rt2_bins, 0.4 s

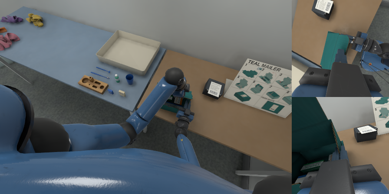R 532 -174 903, 98 -15 -9, -16 -98 -7, 6. L 498 -104 1051, 26 -35 -90, -96 -1 -28, 0. Base. Camera 94 14 1671, 48 11 -87, 22 -98 0

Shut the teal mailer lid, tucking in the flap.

0 128 128 128 128 128 128 255 113 129 91 125 110 135 255 128 128 128
